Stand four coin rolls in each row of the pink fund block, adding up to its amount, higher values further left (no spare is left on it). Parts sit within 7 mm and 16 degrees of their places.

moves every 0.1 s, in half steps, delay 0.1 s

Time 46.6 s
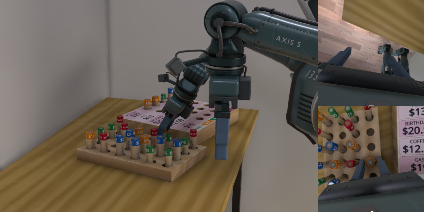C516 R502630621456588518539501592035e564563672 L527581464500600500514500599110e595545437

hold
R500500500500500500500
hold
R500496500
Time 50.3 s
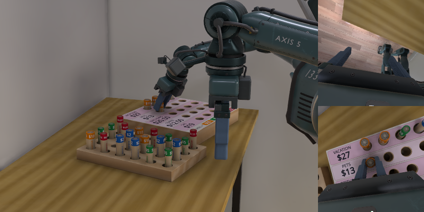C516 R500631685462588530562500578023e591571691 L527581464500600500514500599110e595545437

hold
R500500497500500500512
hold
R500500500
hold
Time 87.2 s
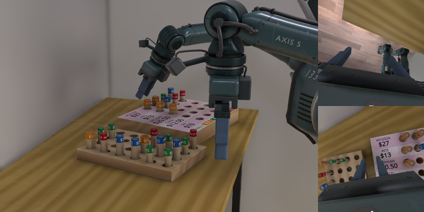C516 R483611648459588523549500587029e568562676 L527581464500600500514500599110e595545437

R422506416500486503500e430496428
R426514418500488503500
R436522433500490503500
R451534449500492500500
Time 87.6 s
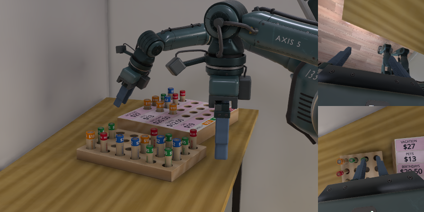C516 R467613631456588519541500591029e554563660 L527581464500600500514500599110e595545437

R475536474500494500500
R490532490
R498520501
hold
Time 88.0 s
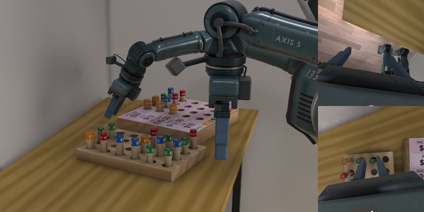C516 R463620628456588518538500592029e551566657 L527581464500600500514500599110e595545437

hold
hold
R498518501
R498536501
R498548501
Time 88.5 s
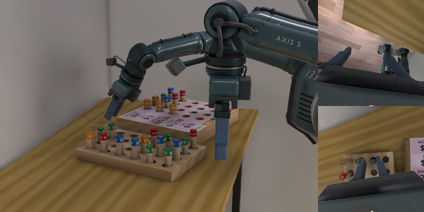C516 R463622628456588518538500592029e551568657 L527581464500600500514500599110e595545437

R498546501
R500532500
R500516500
hold
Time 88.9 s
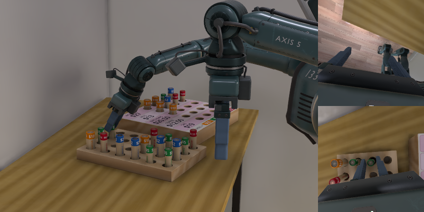C516 R463630628456588518538500592029e550572657 L527581464500600500514500599110e595545437

R500502500
R500500500500500500470
hold
hold
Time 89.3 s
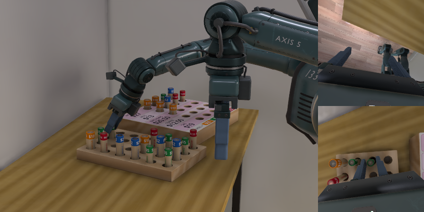C516 R463630628456588518538500592020e550572657 L527581464500600500514500599110e595545437

hold
R500496500
R500480500
R500458500e504474499
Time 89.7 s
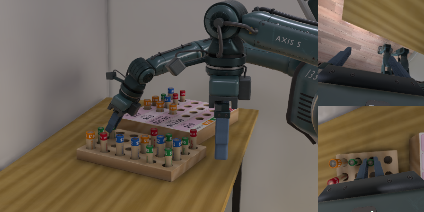C516 R463630628456588518538500592017e550572657 L527581464500600500514500599110e595545437

R502436503
R507422510500502500500
R526424531500504500500
R547434552500508500500
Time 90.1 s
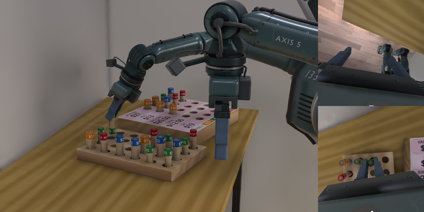C516 R464616629456588519539500592017e553564660 L527581464500600500514500599110e595545437

R562454568500510500500
R567470575500510500500e564482567
R569482578500510500500
R572488578500510500500
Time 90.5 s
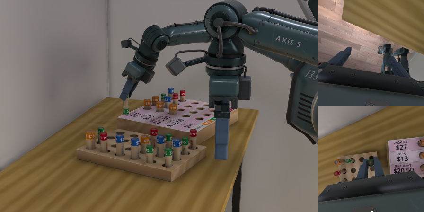C516 R477608644457588521545500589017e566560674 L527581464500600500514500599110e595545437

R573494580500510500500
R573496580500510500500
R572496581502512499500
R570498580500512497500e578514544
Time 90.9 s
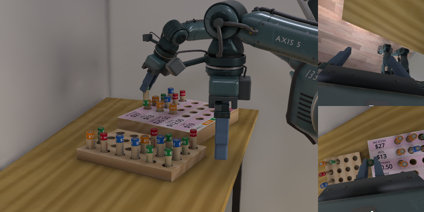C516 R493606661458587525552501586017e582563686 L527581464500600500514500599110e595545437

R570500580499510498500e579516538
R572500578500510500500
R573504580502510499500
R568510576502510499500
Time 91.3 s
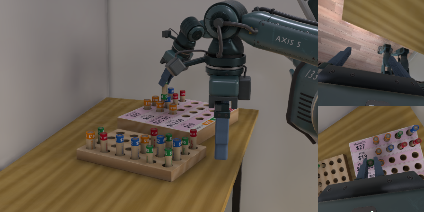C516 R508606677461588528558500582017e600568693 L527581464500600500514500599110e595545437

R553524560500508500500
R539536541500506500500
R521538521
R506530508500502500500
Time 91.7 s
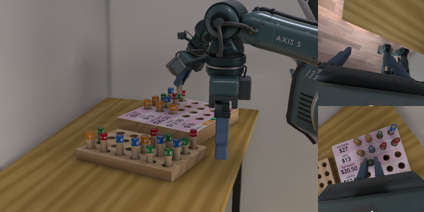C516 R519612689462588530562500578017e610574696 L527581464500600500514500599110e595545437

R500518500
hold
hold
hold
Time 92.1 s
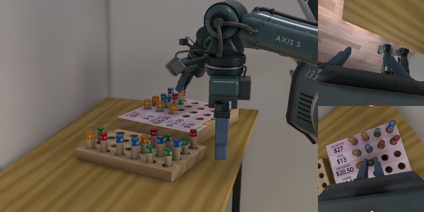C516 R519615689462588530563500578017e610575696 L527581464500600500514500599110e595545437

R500514500
R497530500
R498538501
R499536498
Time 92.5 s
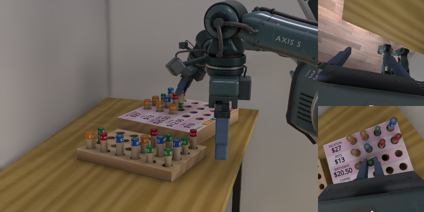C516 R519620689463588530563500578017e610575696 L527581464500600500514500599110e595545437

R500540500
R500546500
R500540500
R502526499
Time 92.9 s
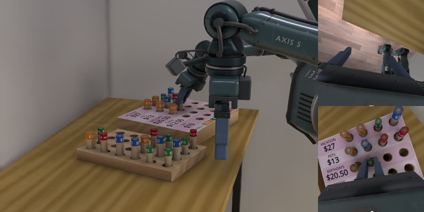C516 R518629689463588530563500578017e610577696 L527581464500600500514500599110e595545437

R500512500
R500504500
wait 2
R500502500500500500512
hold
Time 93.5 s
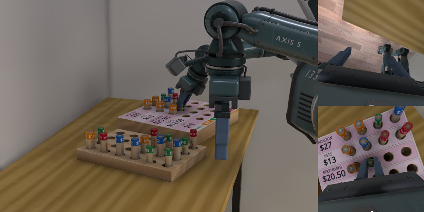C516 R518631689462588530563500578017e610578696 L527581464500600500514500599110e595545437

hold
hold
R500488500
R500470500
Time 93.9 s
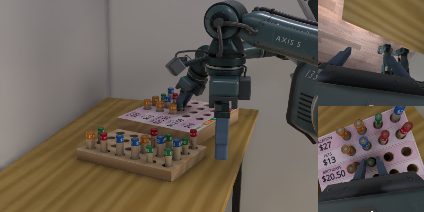C516 R518631689463588530563500578029e610578696 L527581464500600500514500599110e595545437

R500450493
R497436480500498500500
R492434456500496500500e482474496
R488444428500492500500
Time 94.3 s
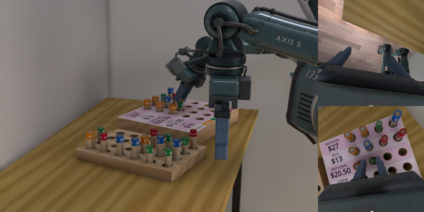C516 R518622687462588530562500578029e610576696 L527581464500600500514500599110e595545437

R485460411500490500500
R485474401500490500500
R484484396500490500500
R483490395500490500500e437466477
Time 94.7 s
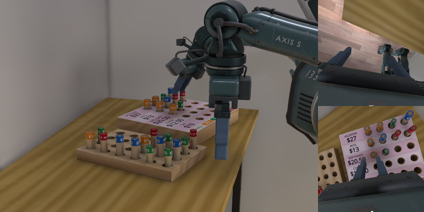C516 R515612670460588527557500582029e601570694 L527581464500600500514500599110e595545437

R483494395499490498500e433464471
R483496395499490498500e432466466
R486500395500490500500
R485500394498490501500
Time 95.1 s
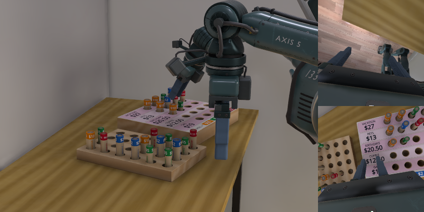C516 R512611648459588525551500586029e587563688 L527581464500600500514500599110e595545437

R483500395498490501500
R483502395500490500500
R484506396500490500500e433478438
R484510396499490498500e436482436
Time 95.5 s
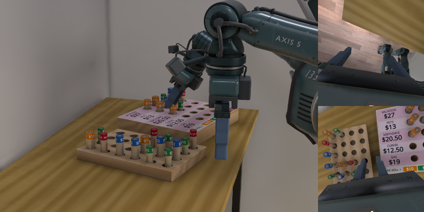C516 R509611626457588522545500589029e571559677 L527581464500600500514500599110e595545437

R486518408497490500500e444492440
R490530427498492501500
R493536455
R497534480500498500500
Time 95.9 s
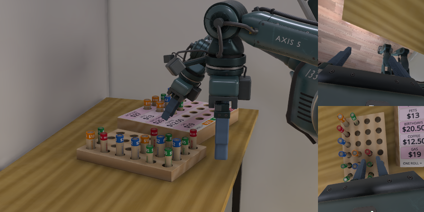C516 R506616606456588519539500592029e558557663 L527581464500600500514500599110e595545437

R499524496
hold
R501502502
hold
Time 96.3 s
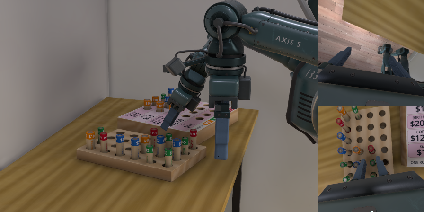C516 R505620604456588519538500592029e557559663 L527581464500600500514500599110e595545437

hold
R503520500
R504538499
R504548499
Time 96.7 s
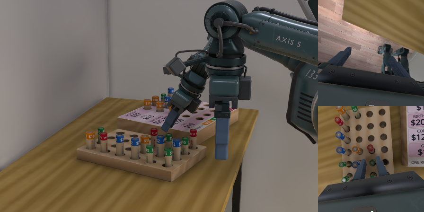C516 R506624604456588519538500592029e556561663 L527581464500600500514500599110e595545437

R502544499
R502532499
R500516500
R500506500
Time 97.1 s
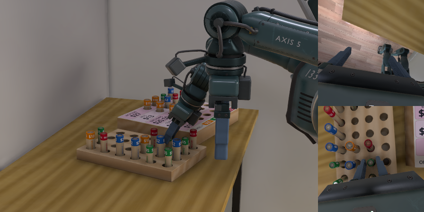C516 R506630604456588519538500592029e555564662 L527581464500600500514500599110e595545437

hold
hold
R500500500500500500471
hold
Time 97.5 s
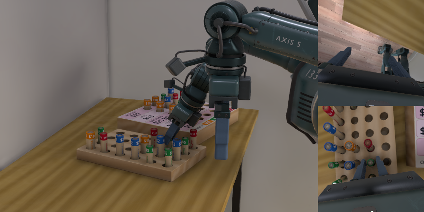C516 R506631604456588519538500592028e555564662 L527581464500600500514500599110e595545437

hold
hold
R500496500
R500478500
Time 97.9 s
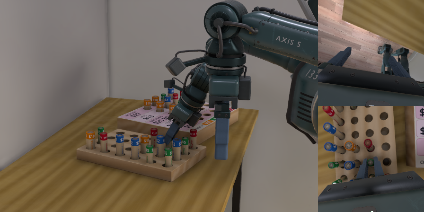C516 R506631604456588519538500592017e555564662 L527581464500600500514500599110e595545437

R500456500
R501434504e518462507
R502422513
R507422542500504500500
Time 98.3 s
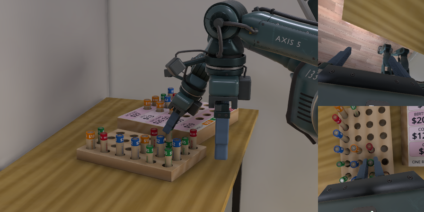C516 R506618605456588518538500592017e558558664 L527581464500600500514500599110e595545437

R513436573500506500500
R518456597500508500500
R520470605500510500500
R521482607500510500500
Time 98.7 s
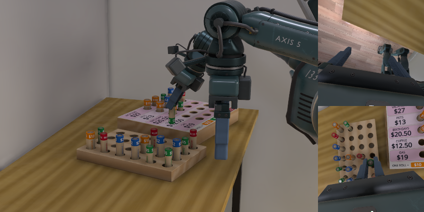C516 R510608623457588520543501590017e571557677 L527581464500600500514500599110e595545437

R522488609502510499500e576518558
R522494609502508499500e579520551
R521496610501510502500e579526545
R519498608501510502500e576534540
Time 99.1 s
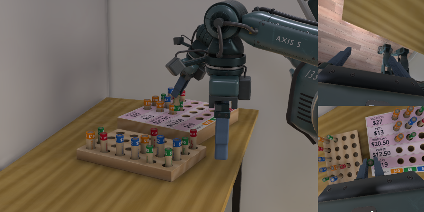C516 R514606646458588523549500587017e588562688 L527581464500600501514499599110e595545437

R521500607502510499500e574534534
R522500609502510499500e571534527
R522500609500510500500e569532521
R522498609500510500500
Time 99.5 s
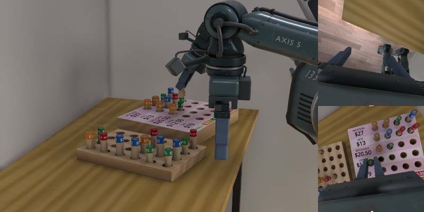C516 R518606666460588526554500584017e600568693 L527581464500600500514500599110e595545437

R521500610501510502500
R521504607503508500500
R521512604502508499500
R518524587500508500500
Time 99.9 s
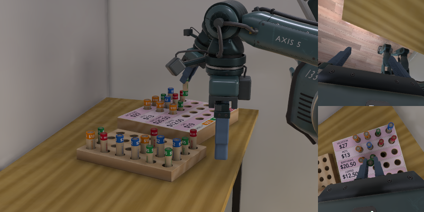C516 R524608691462588529560500580017e615576696 L527581464500600500514500599110e595545437

R513534563500506500500
R505534534
R503530510
R500518500
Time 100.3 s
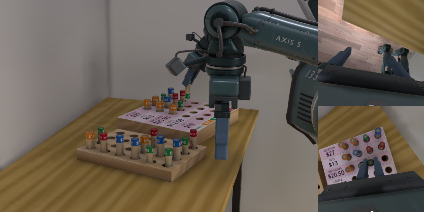C516 R525615700462588529562500579017e619579696 L527581464500600500514500599110e595545437

hold
hold
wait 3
R500498497
hold
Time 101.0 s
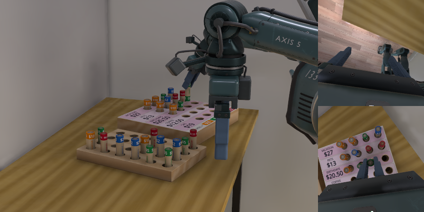C516 R525616700462588529562500578017e619579696 L527581464500600500514500599110e595545437

R500498500
hold
R500498500
R500502500
R500514500
R503530500
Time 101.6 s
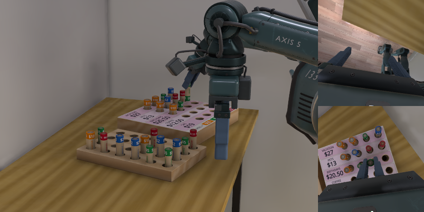C516 R525616700462588529562500579017e619579696 L527581464500600500514500599110e595545437

R503536500
R502536499
R500542500
R500548500
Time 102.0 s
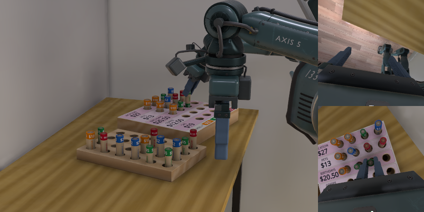C516 R525623700462588530562500578017e620580696 L527581464500600500514500599110e595545437

R500538500
R500526500
R500514500
hold
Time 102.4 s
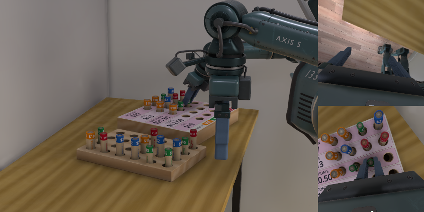C516 R525631700462588530562500578017e620581696 L527581464500600500514500599110e595545437

hold
hold
R500500500500500500512
hold
hold
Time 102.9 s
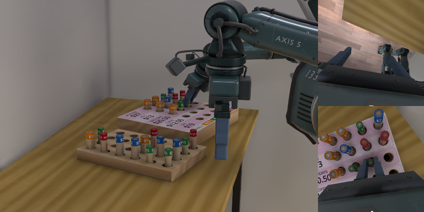C516 R525631700462588530562500578022e620581696 L527581464500600500514500599110e595545437

hold
R500490500
R500470500
R501448492
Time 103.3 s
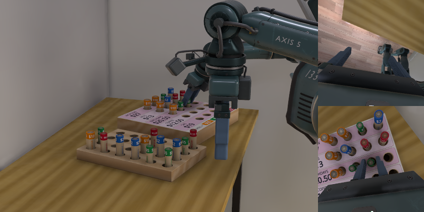C516 R525628700462588530562500578029e620581696 L527581464500600500514500599110e595545437

R499432476500498500500
R497432450500496500500
R497444420500494500500
R498462401500492500500e469476496
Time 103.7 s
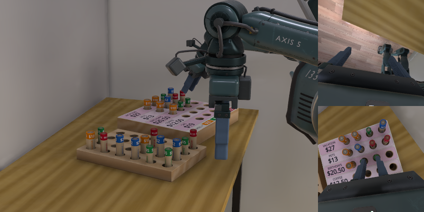C516 R525615690461588529560500580029e617578696 L527581464500600500514500599110e595545437

R498476391500490500500e462470496
R498484388500490500500
R499492386499490498500
R498496388499490498500
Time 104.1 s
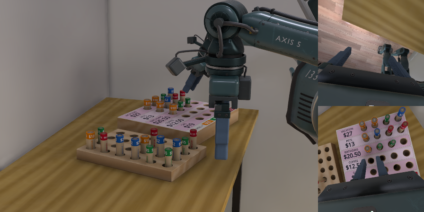C516 R525611667460588526554500584029e608572695 L527581464500600500514500599110e595545437

R497500387499490498500
R498500388498490501500e429462476
R498500388498490501500e426456468
R499500386500490500500
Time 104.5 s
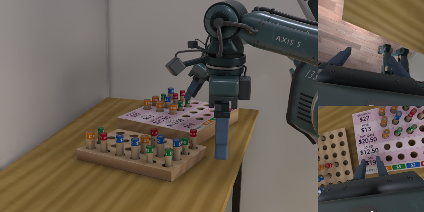C516 R524611643458587523548500588029e592564690 L527581464500600500514500599110e595545437

R499502386499490498500
R499504386499490498500
R498508388498490501500e416468436
R499518400498490501500e426476436
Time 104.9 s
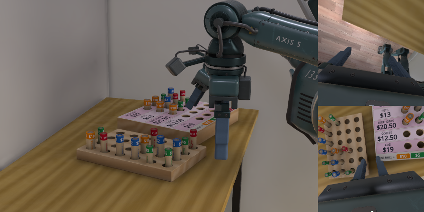C516 R524611619456588521542499591029e574556678 L527581464500600500514500599110e595545437

R500530420499492498500
R500536450499494498500
R499536478
R499526496
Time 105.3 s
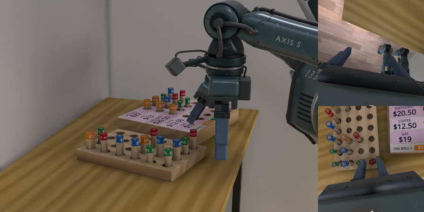C516 R524617608456588519538499592029e565555670 L527581464500600500514500599110e595545437

R500512500
hold
hold
hold
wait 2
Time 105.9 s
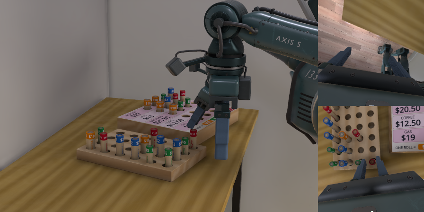C516 R524620608456588518538500592029e563557669 L527581464500600500514500599110e595545437

R501500502
hold
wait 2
R498516501
R498534501
